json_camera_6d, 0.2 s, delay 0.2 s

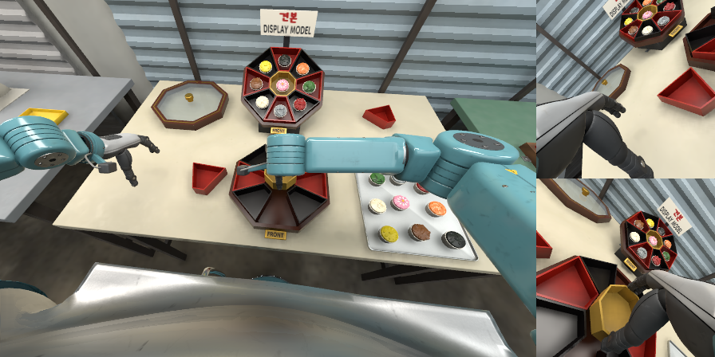R 37 -22 543, 5 54 84, 11 -84 54, 87, tips 15 -3 124, 22 99 125, 4 99 125. L -351 -38 531, 0 54 84, -15 83 -53, 96, tips 15 12 123, 21 -105 124, 4 -105 125. Base. Head 6 57. Camera 528, 0 -54 -84
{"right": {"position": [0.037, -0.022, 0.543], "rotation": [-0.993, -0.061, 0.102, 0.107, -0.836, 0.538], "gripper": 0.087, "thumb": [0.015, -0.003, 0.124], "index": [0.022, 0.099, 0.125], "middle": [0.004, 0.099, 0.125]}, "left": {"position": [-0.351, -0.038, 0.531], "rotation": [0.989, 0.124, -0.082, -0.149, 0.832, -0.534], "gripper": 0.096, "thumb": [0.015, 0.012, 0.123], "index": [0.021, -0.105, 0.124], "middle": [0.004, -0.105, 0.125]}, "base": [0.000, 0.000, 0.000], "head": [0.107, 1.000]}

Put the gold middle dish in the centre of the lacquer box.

{"right": {"position": [0.035, -0.020, 0.544], "rotation": [-0.987, -0.018, 0.162, 0.104, -0.836, 0.539], "gripper": 0.072, "thumb": [0.017, 0.031, 0.123], "index": [0.020, 0.075, 0.127], "middle": [0.004, 0.088, 0.125]}, "left": {"position": [-0.351, -0.038, 0.531], "rotation": [0.989, 0.124, -0.082, -0.149, 0.832, -0.534], "gripper": 0.096, "thumb": [0.015, 0.012, 0.123], "index": [0.021, -0.105, 0.124], "middle": [0.004, -0.106, 0.125]}, "base": [0.000, 0.000, 0.000], "head": [0.107, 1.000]}
